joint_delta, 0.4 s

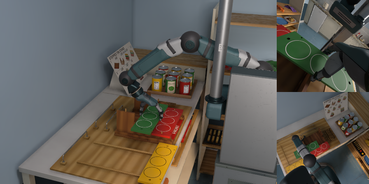R joints -99 62 68 88 -169, 6 491 159, 12 -1 -99, 0 -100 1, 91, tips 16 -5 124, 21 101 125, 4 102 125. Torso joints 805. Base. Camera -1448 57 969, 86 30 -41, 33 -94 1

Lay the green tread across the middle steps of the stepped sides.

R499499500501501485t499529501i499481503m500490500 B600500500
